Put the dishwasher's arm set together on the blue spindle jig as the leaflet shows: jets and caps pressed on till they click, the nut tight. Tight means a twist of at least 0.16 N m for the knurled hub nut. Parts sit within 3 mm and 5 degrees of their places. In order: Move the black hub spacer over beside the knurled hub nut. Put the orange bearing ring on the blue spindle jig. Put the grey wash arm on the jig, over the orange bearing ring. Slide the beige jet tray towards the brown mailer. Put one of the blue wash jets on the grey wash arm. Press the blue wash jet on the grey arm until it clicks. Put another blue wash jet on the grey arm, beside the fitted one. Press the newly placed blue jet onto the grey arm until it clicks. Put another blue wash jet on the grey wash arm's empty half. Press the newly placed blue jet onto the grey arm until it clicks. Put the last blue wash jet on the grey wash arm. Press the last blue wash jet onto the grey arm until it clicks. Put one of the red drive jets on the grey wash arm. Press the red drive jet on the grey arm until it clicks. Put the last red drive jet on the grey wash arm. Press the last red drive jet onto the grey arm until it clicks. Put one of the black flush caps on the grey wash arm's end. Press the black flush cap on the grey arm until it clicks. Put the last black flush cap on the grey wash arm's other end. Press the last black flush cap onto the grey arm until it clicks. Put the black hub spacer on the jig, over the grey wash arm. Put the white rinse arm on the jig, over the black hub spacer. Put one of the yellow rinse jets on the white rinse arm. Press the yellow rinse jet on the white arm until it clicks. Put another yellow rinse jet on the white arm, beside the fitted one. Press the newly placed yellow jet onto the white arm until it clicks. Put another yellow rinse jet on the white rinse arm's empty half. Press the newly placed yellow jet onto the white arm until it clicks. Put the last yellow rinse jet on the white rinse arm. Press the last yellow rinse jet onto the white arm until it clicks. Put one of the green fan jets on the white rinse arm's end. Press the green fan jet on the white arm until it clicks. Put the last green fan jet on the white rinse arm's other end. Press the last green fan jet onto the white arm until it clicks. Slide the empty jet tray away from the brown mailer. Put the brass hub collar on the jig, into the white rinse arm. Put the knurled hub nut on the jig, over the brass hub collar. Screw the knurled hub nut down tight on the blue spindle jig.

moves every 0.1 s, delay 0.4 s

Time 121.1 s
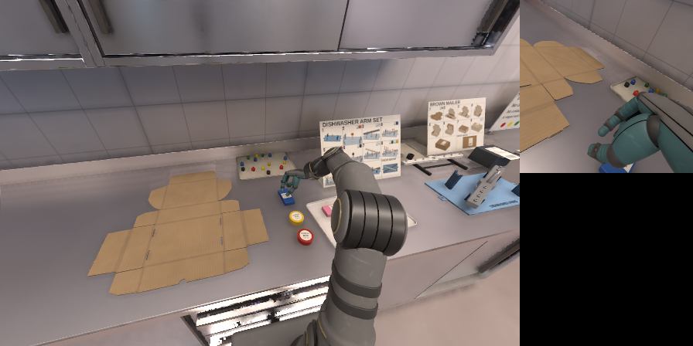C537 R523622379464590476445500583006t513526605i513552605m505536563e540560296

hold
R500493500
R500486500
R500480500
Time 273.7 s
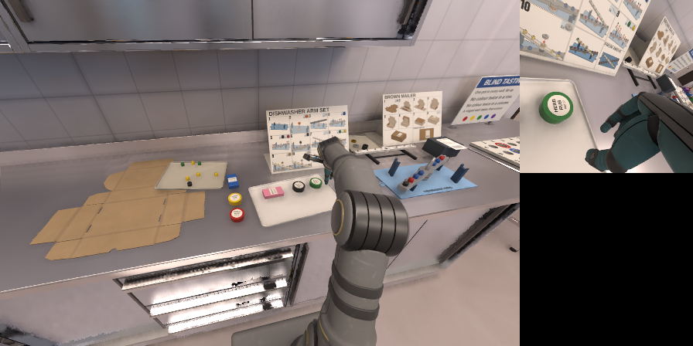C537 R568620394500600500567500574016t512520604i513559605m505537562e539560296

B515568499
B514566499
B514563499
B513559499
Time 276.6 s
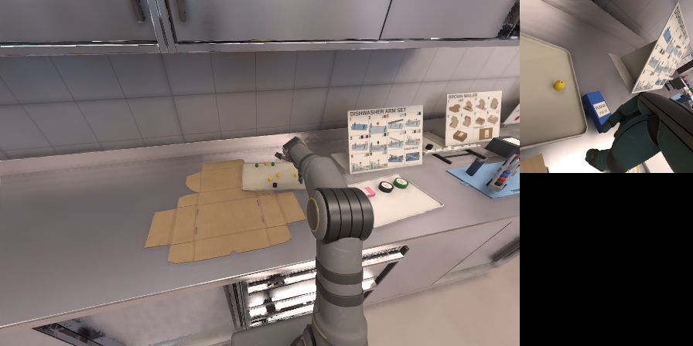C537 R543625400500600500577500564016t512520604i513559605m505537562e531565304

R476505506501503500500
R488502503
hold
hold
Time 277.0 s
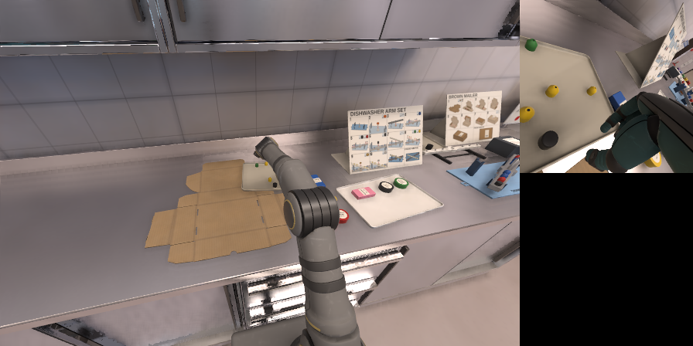C537 R524628404500600500584500554016t512520604i513559605m505537562e522573312

hold
R500505505
R499512509499499501500
R499518511
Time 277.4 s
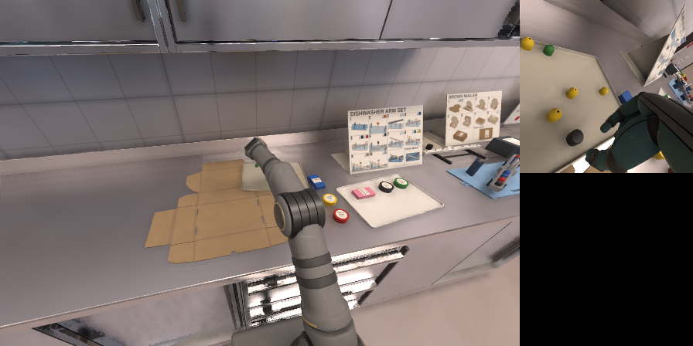C537 R517630406500600500585499552016t512520604i513559605m505537562e519576315

R499521510
R499521506
R499518503t500502500i500499500
R500512501t500504500i500496500
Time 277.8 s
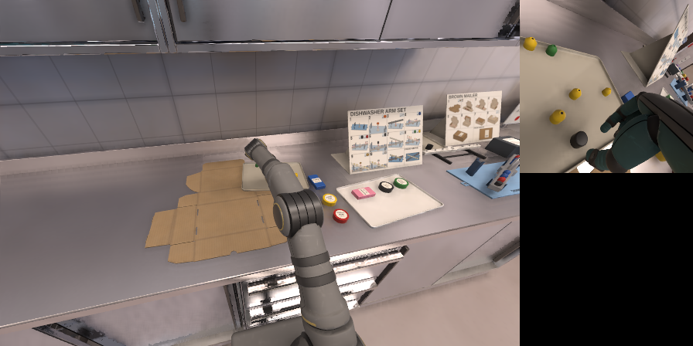C537 R517632407500600500585500552016t512520604i513559605m505537562e519578316

hold
Rt500503500
Rt500503500i500496500
hold
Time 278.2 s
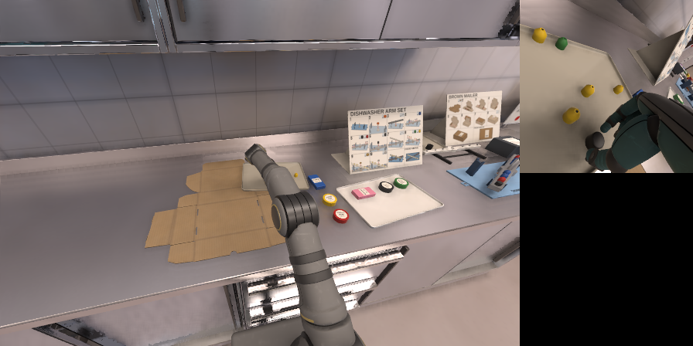C537 R517639409500600499585501553014t513521604i513558605m505537562e518582319

Rt501500500i500499500
Rt501504499i501496499m500500499
Rt501509497i502491497m500500497
R501497500t500511497i501490497
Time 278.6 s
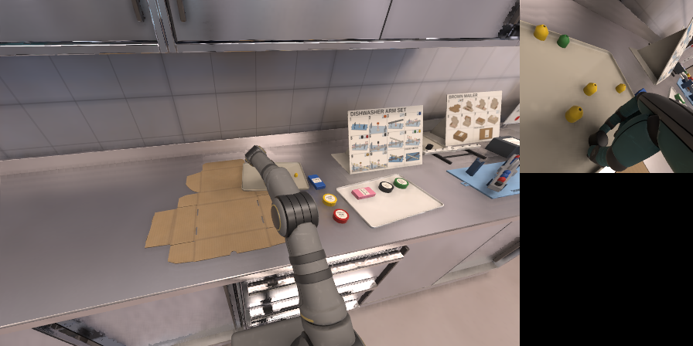C537 R517640410500600500585501553009t513524604i513555605m505537562e518582319

R501491500t500511497i501490497m500500497
R507482498m500500497
R519471493
R534464487m500500497
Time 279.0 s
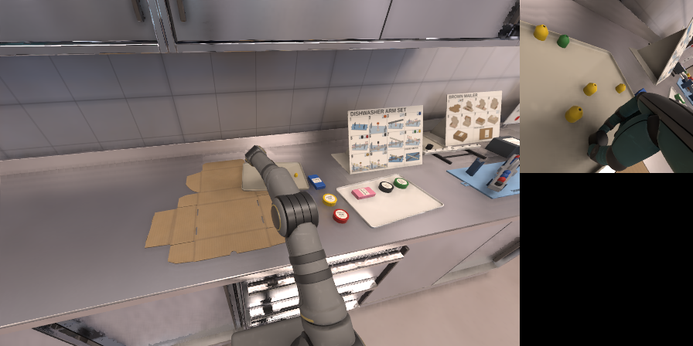C537 R517640409500600500585501553007t513525604i514553605m505537561e518582319

R546460483
R549463482
R546468483m500500498
R534477487
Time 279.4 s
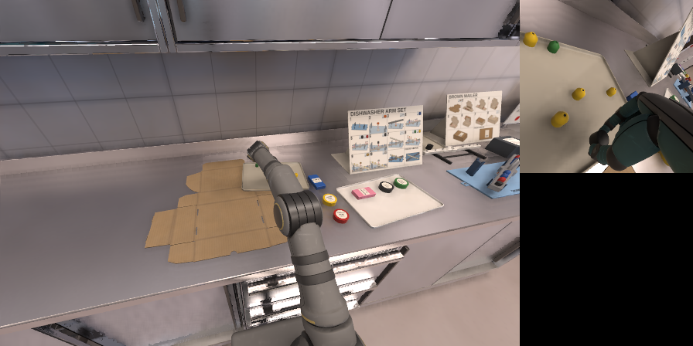C537 R520633408500600500585500553006t513526604i513553605m505537557e519580317

R519487492
R508494497m500501498
hold
hold
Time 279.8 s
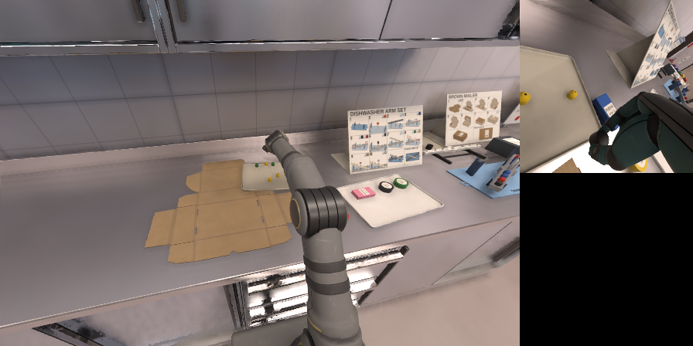C537 R535621403499600500585501553006t513526604i513553605m505537555e526570310

hold
hold
R500500500 B500498500
B500494500
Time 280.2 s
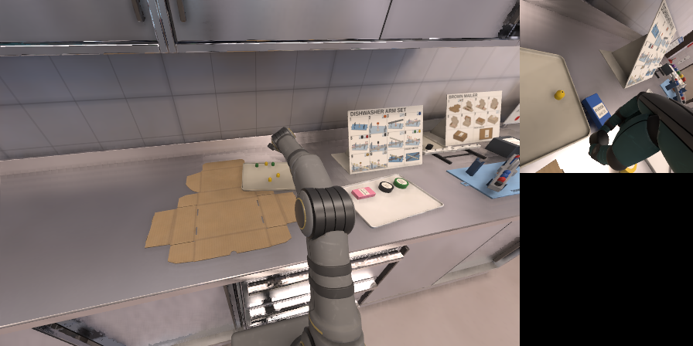C537 R539619401499600500585501553007t513526604i513553605m505538553e528568307

B501488500
B501483500
B501479500
B501475500
B501470500
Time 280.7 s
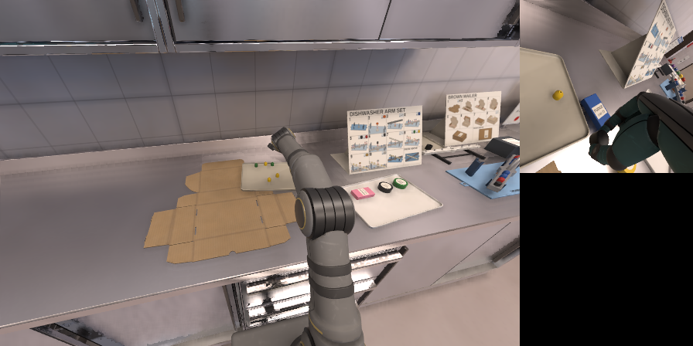C537 R539619401500600500585501553007t513526604i513553605m505538553e528568307

B501466500
B501461501
B502457501
B502453500
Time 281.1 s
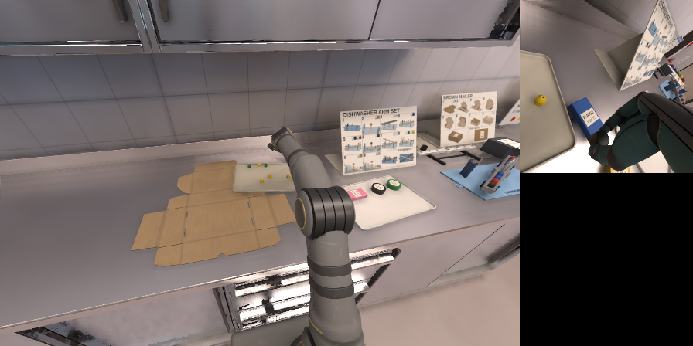C537 R539619401500600500585501553007t513526604i513553605m505538553e527568307

B502450500
B502446500
B502443500
B502440501
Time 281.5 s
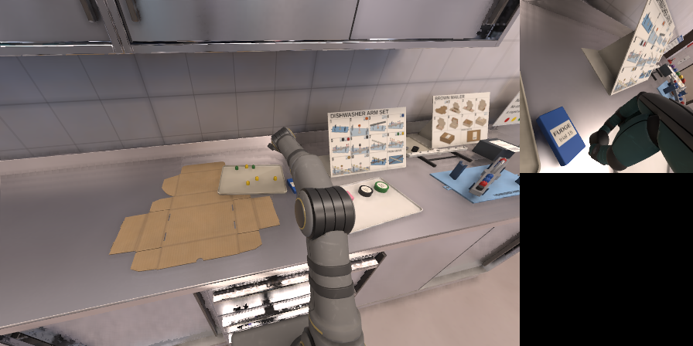C537 R539619401500600500585501553007t513526604i513553605m505538553e528568307

B502437501
B502435500
B503432500
B503430500
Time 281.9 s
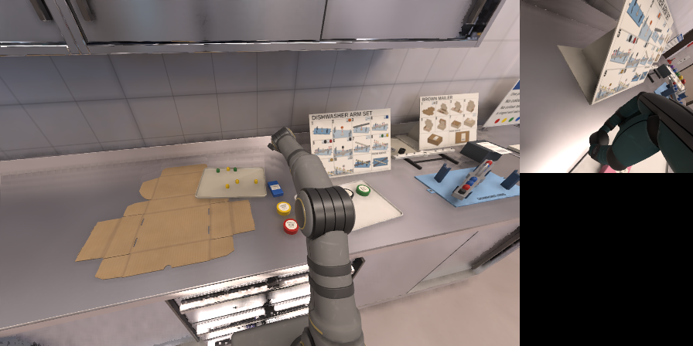C537 R539619401500600500585501553007t513526604i513553605m505538553e525568307

B503429501
B503427501
B503426500
B502425500
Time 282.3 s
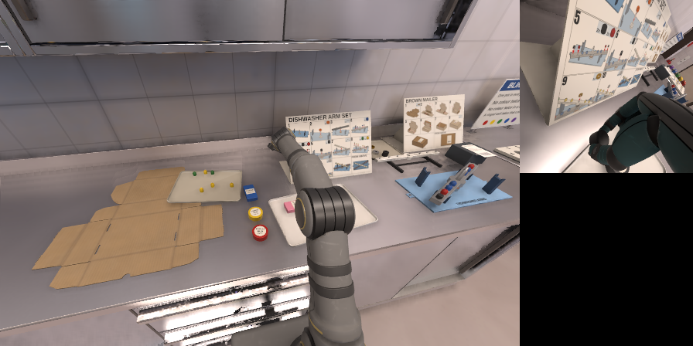C537 R539619401500600500585501553007t513526604i513553605m505538553e528568307

B502425501
B503424501
B503424500
B503425500
